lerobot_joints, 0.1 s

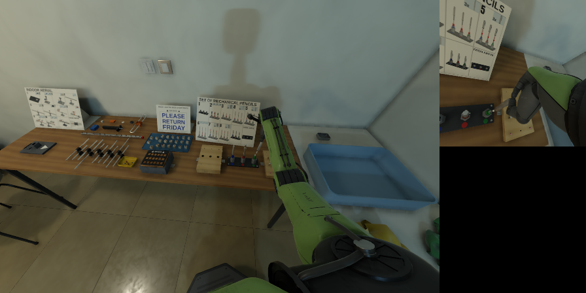R joints 42 25 68 -90 40, 624 -422 186, -8 11 -99, 58 -80 -14, 0, tips 18 36 107, 19 53 108, 7 44 66, -10 42 58. Torso joints 760. Base. Head -17 45. Camera 128 -24 737, 67 -20 -71, -29 -96 0
{"j1.pos": 42.1, "j2.pos": 25.0, "j3.pos": 68.2, "j4.pos": -90.2, "j5.pos": 40.5, "grip.pos": 0, "thumb_x.pos": 18.4, "thumb_y.pos": 36.4, "thumb_z.pos": 106.5, "index_x.pos": 18.9, "index_y.pos": 53.4, "index_z.pos": 107.8, "middle_x.pos": 6.9, "middle_y.pos": 44.1, "middle_z.pos": 65.7, "ring_x.pos": -9.9, "ring_y.pos": 42.2, "ring_z.pos": 58.5, "t1.pos": 759.8, "forward.pos": 0.0, "left.pos": 0.0, "turn_left.pos": 0.0, "pan.pos": -16.8, "tilt.pos": 45.3}

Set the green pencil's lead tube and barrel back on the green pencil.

{"j1.pos": 42.1, "j2.pos": 24.7, "j3.pos": 67.9, "j4.pos": -89.4, "j5.pos": 39.3, "grip.pos": 0, "thumb_x.pos": 18.3, "thumb_y.pos": 40.5, "thumb_z.pos": 104.4, "index_x.pos": 19.4, "index_y.pos": 49.6, "index_z.pos": 105.8, "middle_x.pos": 6.9, "middle_y.pos": 44.1, "middle_z.pos": 65.5, "ring_x.pos": -9.9, "ring_y.pos": 42.2, "ring_z.pos": 57.6, "t1.pos": 759.8, "forward.pos": 0.0, "left.pos": 0.0, "turn_left.pos": 0.0, "pan.pos": -16.8, "tilt.pos": 45.3}
